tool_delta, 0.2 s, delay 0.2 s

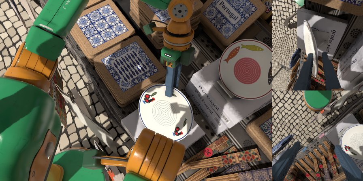R 29 527 48, 0 100 0, 20 0 98, 80. L 111 636 282, 2 90 -44, 58 35 74, 20. Camera 1600, 2 92 40, 100 -2 0

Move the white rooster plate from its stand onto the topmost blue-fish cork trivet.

R500500500500500500500 L500500500500500500480
